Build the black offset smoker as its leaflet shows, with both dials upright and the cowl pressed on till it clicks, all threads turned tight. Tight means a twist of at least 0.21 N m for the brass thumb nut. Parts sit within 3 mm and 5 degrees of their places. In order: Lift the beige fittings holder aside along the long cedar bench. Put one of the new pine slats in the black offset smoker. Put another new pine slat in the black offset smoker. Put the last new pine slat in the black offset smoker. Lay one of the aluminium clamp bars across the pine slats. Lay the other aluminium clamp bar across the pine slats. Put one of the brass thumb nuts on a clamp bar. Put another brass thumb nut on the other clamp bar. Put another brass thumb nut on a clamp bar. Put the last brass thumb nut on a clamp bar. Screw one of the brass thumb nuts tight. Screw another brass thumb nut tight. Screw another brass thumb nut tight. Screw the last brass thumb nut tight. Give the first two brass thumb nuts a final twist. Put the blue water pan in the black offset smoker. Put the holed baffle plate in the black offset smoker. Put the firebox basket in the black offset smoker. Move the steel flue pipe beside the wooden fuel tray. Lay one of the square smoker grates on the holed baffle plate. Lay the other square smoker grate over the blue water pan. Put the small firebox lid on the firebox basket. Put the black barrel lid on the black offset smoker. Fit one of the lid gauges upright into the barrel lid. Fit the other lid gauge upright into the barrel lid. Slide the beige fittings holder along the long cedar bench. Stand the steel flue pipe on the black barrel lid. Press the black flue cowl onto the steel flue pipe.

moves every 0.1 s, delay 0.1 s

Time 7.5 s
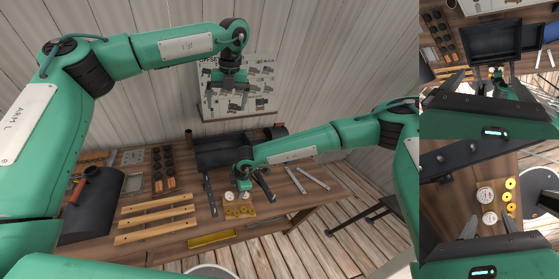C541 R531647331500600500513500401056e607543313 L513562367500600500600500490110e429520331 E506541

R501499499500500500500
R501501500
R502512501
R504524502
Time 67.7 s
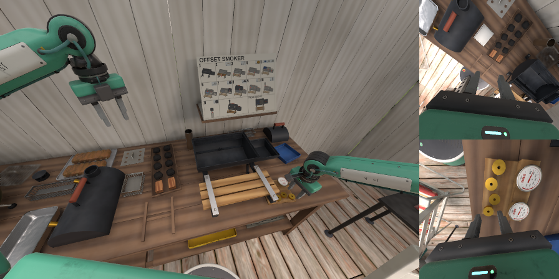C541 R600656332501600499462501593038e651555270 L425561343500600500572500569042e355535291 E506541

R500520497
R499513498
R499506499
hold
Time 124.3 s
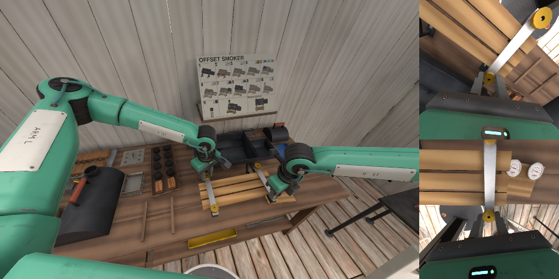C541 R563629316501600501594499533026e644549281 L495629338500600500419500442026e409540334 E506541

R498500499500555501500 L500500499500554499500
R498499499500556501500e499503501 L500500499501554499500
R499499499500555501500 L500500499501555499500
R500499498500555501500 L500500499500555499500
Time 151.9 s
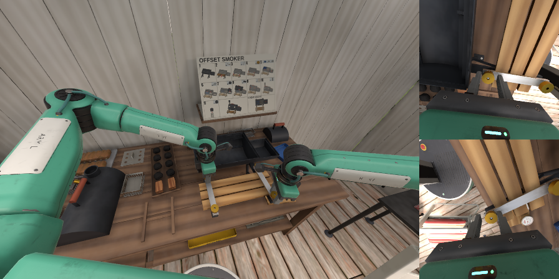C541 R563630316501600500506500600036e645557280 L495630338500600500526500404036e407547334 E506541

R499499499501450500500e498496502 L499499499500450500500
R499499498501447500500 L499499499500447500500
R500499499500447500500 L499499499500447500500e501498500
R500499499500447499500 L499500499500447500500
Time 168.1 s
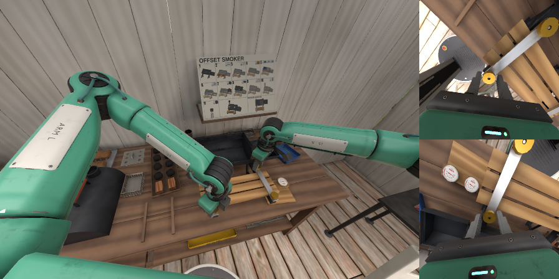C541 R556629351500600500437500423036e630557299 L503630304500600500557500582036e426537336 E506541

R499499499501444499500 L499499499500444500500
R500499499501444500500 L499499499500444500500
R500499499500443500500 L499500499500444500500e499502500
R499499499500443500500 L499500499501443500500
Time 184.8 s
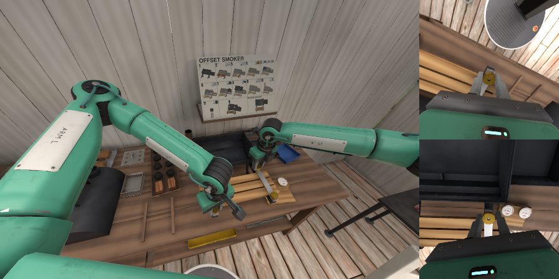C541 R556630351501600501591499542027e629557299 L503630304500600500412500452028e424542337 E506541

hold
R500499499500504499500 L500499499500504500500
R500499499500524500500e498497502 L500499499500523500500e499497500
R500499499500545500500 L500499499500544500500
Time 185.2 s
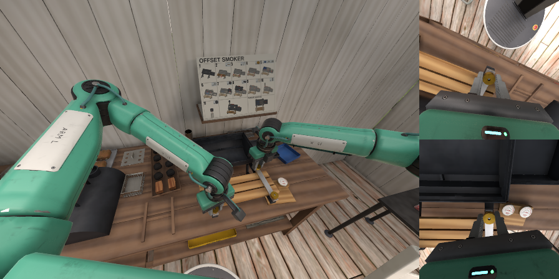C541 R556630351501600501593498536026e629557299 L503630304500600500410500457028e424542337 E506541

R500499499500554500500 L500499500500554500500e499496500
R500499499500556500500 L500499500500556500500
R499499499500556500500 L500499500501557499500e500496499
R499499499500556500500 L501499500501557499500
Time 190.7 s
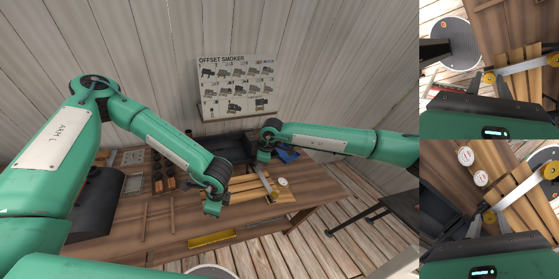C541 R556630351500600500478500402036e630557299 L503630304500600500515500599036e425539337 E506541

R499499499500444499500 L499499499500443500500
R499499500500444499500e497498502 L499499499500444500500e496504501
R499499499500444500500 L499500499500444500500
R500498499500443500500 L499500499500444500500e498503500
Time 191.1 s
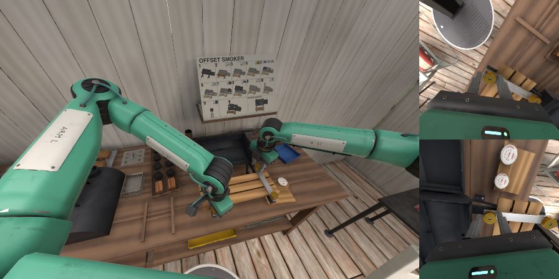C541 R556630351501600500558500418036e629557299 L503630304500600500436500577036e425541337 E506541

R500499499500443500500 L499500499500444500500
R499499499501444499500e498499502 L500499499501444500500
R499499499501444499500 L500499499501443500500
R499499499500445500500 L499499499500445500500
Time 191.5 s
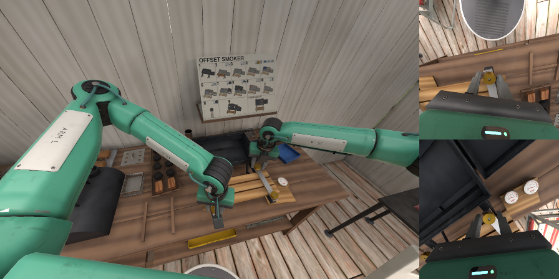C541 R556630351501600500599499488036e629556299 L503631304500600500400500505036e424542337 E506541

R500500499500463500500 L499500499500463500500e498503500
R499499499500485500500e499498501 L499499499500485500500
L500499499500497500500
R499499499500500499464 L499499499500500500464
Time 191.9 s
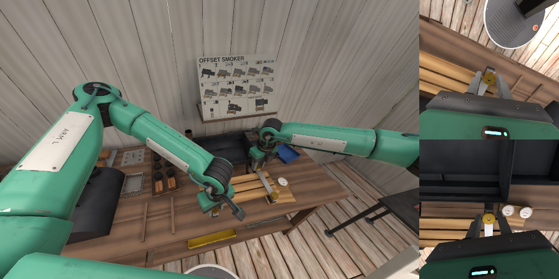C541 R556630351501600500591499541036e629556299 L503631304500600500412500452036e424543337 E506541

L499500499
hold
hold
R500499499500501500500 L500499500500501500500
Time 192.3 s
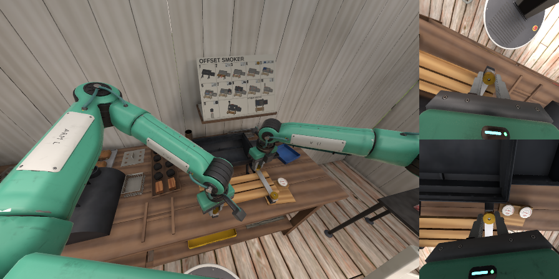C541 R556630351501600500591499542026e629556299 L503631304500600500412500452028e424544337 E506541

R500499499500517500500 L500499500500517500500
R500499499500537500500 L500499500500539500500
R500499499500547500500 L500499500500551500500
R500499499500549501500e499500501 L500499500500553500500e501496499
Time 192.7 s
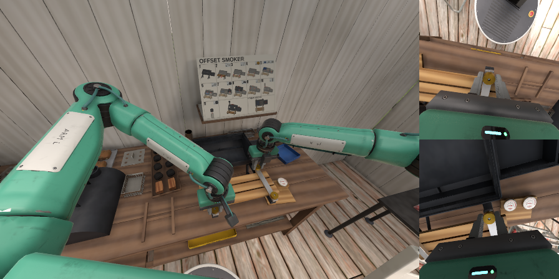C541 R556630351502600500600498507026e629557299 L503631304500600500401500487028e424544337 E506541

R499499499500550501500 L500499500500554499500
R499499499500550501500 L500499500500554499500e502495498
R499499499500550501500 L501499500500554499500
R499499499500550501500 L501499500500554499500
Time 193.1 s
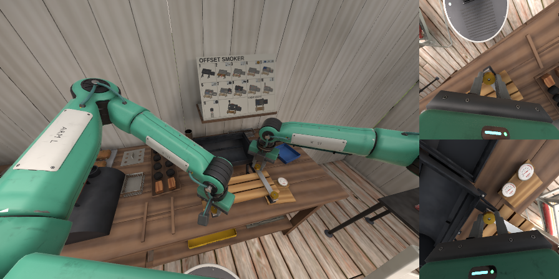C541 R556630351501600500579499438026e629556299 L503630304499600500421499561028e424541337 E506541

R499499500500550501500 L501499500500554499500e501497499
R498499500500550501500 L502499499500554499500
R498499500500550501500e499500500 L502499499500554499500
R498499500500550501500 L502499499500554499500
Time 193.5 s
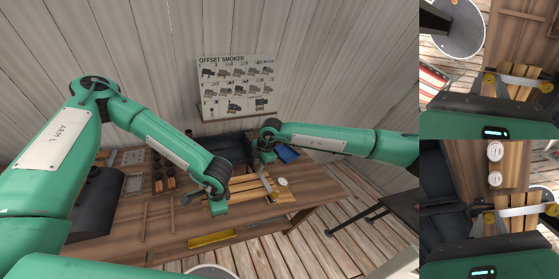C541 R556630351501600500516500401026e630557299 L503630304499600501487499599028e425539337 E506541

R498499500501550501500 L502499498500554499500e500497500
R498499501501551501500 L502499498500552499500
R498499501501551501500 L502499498499536499500
R498499501501549501500e500500500 L502499498499516499500
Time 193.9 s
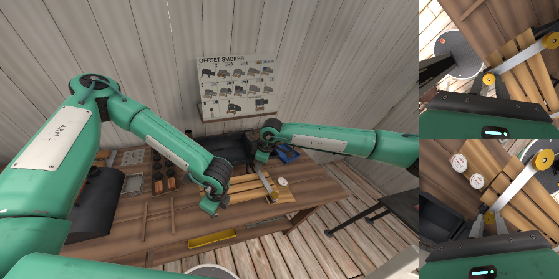C541 R556630351501600500445500417026e630557299 L503630304500600501558499581028e425538337 E506541

R498498502501533501500
R499498502501514501500
hold
hold
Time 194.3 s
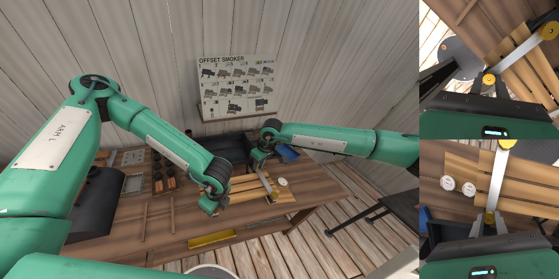C541 R556630351501600500417501445026e630557299 L503631305500600501563500577028e425539337 E506541

R499498502501511501500 L501499498500512499500
R499498502501522501500 L501499498500523499500
R499498502501527501500 L501499497499528500500e501498500
R499498502501528500500 L501499497499529500500
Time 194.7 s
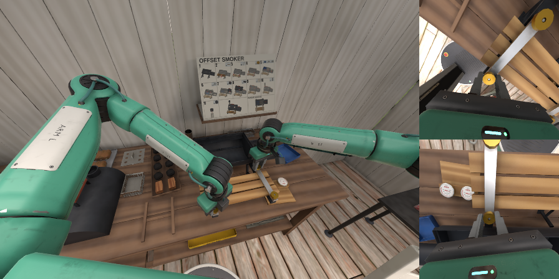C541 R556630351501600500407501463026e630557299 L503631305500600501578500562028e425539337 E506541

R499498502501528500500 L501499497499529500500
R499498502501528500500 L501499497499529499500
R499498502501528500500 L500499498499529499500e500498499
R500498502501528500500 L500499499500529500500
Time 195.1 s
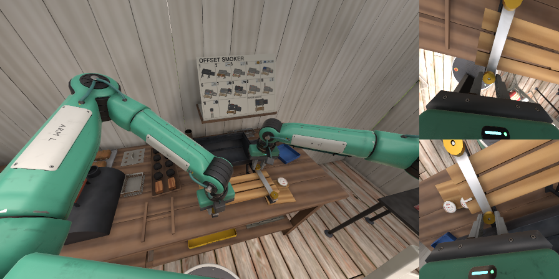C541 R556630351501600500400501504026e630558299 L503631304500600500597500525027e426538337 E506541

R500498502501528500500e499498502 L500499499500528500500
R500498502501528500500 L500499499500528500500
R500498502501528500500 L500499499500528500500
R500498502501528499500 L500499499500528500500
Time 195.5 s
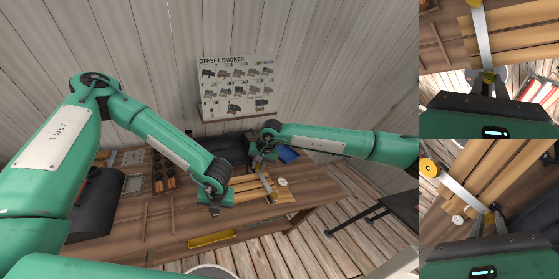C541 R556631351501600500410501544026e630558299 L503631304500600500599500483026e426537337 E506541

R500498502501528499500 L500499499500529500500
R500498502501527499500 L500499499500528500500
R501498502501521499500 L500499499500521500500
R501498502501514500500e499498502 L501499499500514500500
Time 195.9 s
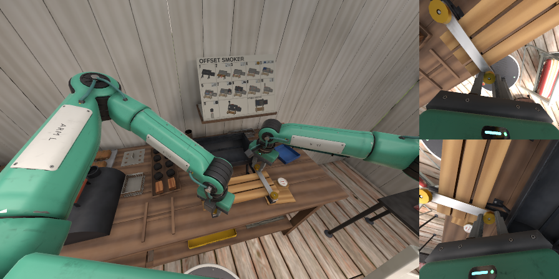C541 R556631351502600500435501576026e630559299 L503631304500600500583500444026e426537337 E506541

R500499499500497500500 L500499499500497500500
hold
hold
hold
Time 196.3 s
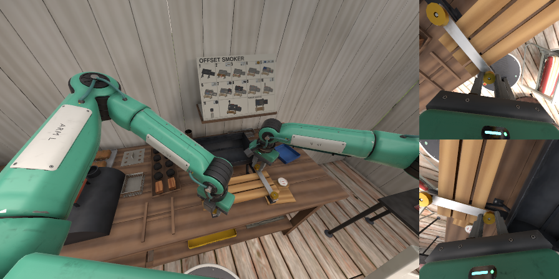C541 R556630351502600500434501575026e630558299 L503631304500600500584500446026e426537336 E506541

hold
R500499499500508500500 L500499499500508500500
R500499499500515500500 L500499499500516500500
R500499499500513500500 L500499499500513500500
hold
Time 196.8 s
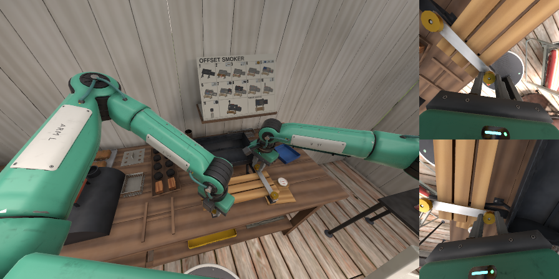C541 R556630351502600500443501582026e630558299 L503631304500600500577500436026e426537336 E506541

hold
hold
hold
L500499499500506500500
L500499499500511500500
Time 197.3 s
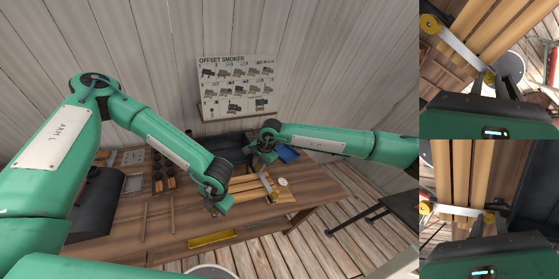C541 R556630351501600500445501584026e630558299 L503631304499600500575500434026e426537336 E506541

hold
L500499499500504499500
hold
hold
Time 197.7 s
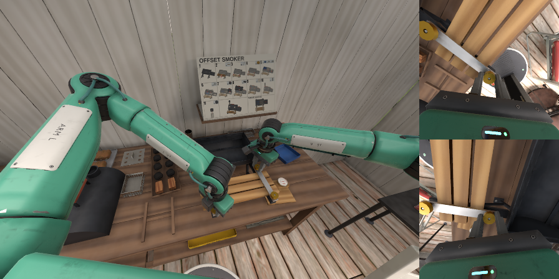C541 R556630351501600500445501584026e630558299 L503631304500600500569500428026e426538336 E506541

R500499499500501500510 L500499499500501500510
Le501497500
hold
L499500499
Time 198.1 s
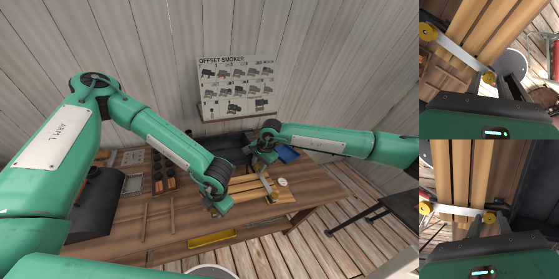C541 R556631351501600500446501584036e629559299 L503631304500600500569500427036e426537336 E506541

R499498499500499500500 L498499500500499500500
R499490496500493500500 L498490502500493500500
R500482492501486500500 L498482506500485500500
R502483484501472500500 L496483513500470500500
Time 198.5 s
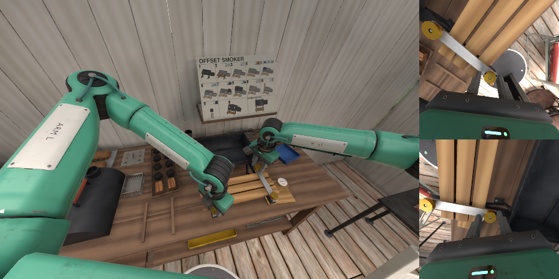C541 R556628350501600500440501580036e630558298 L503629305500600500574500432036e425536336 E506541

R504488477500458500500 L494490521501457500500
R505494474500452500500 L494494525501451500500e485495496
R505496474500452500500 L494496525500450500500e487495496
R505497474500452500500 L494497524500450500500e487498497
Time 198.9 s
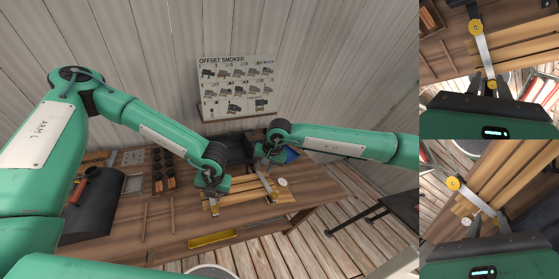C541 R558624340501600501405500532036e635556294 L501624314500600500599500489036e419533335 E506541

R504497474500451500500 L493498524500451500500e489499497
R504498473500451500500 L493499524501451500500
R505499473500451500500 L493499525501450500500
R505500474500452500500e510498487 L493500525501450500500
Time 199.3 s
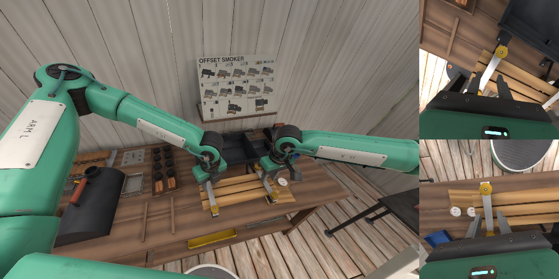C541 R560623329500600501408501461036e640555287 L498624325500600500581500559036e415532333 E506541

R505502474500453500500e508498488 L493502524500451500500
R504506474500457500500e508503488 L494506524500456500500
R504511476500465500500e507506489 L494510522501464500500
R502513486500480500500 L496513513501479500500
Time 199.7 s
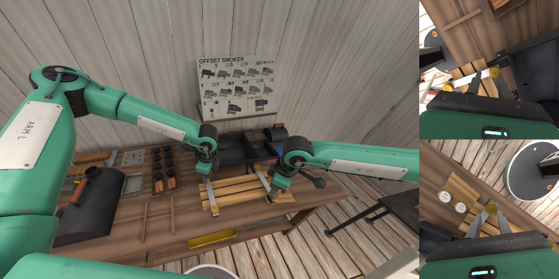C541 R562625319500600500451500413036e644555281 L496626336500600500526500597036e412532333 E506541

R500514495 L498514504500492500500
R499509498 L499510500
hold
hold
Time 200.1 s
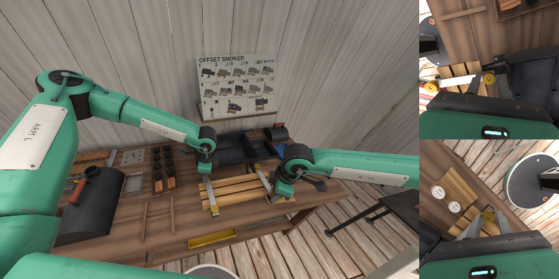C541 R562630316500600500462500408036e645557280 L495630338499600500513500599036e412535333 E506541

R499499499
hold
hold
R500499499500500500464 L500499499501500500464
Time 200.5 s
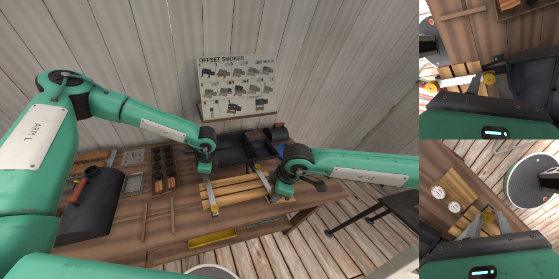C541 R562630316500600500461500408036e645557280 L495630338499600500513500599036e412535333 E506541

hold
R499499498
hold
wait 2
R499499497500512500500 L499499499500512499500e501501501
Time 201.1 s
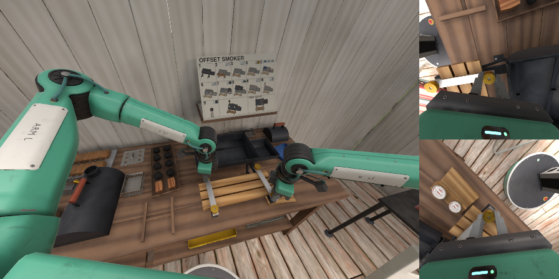C541 R563630317500600500461500408026e645557279 L495630338499600500513500599026e412535333 E506541

R499499497499525500500 L499499499500524500500
R499499497499530500500 L499499499500530500500
R498499497499530500500 L499499499500529500500
R499499499500494500500 L499499499500493500500
